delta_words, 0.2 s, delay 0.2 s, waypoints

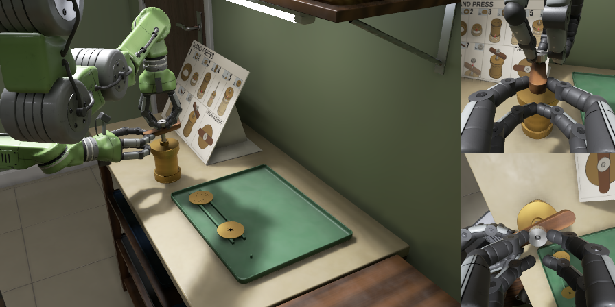R -200 505 1131, 0 100 0, 97 0 22, 20, tips 18 -18 146, 18 18 146, -18 13 145, -18 -11 145. L -244 552 1115, 77 20 61, 62 0 -78, 16, tips 18 15 146, 18 -16 146, -18 -6 142, -18 5 142. Base. Camera 683, -2 47 88, 100 3 0

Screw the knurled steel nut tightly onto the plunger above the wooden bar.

R left 13 down 3 away 2 cw 44 close 15t500514495i500479491m500487495r500514494 L right 1 near 1 ccw 1 close 15t500481491i501529486m500516491r500485492 B500500500
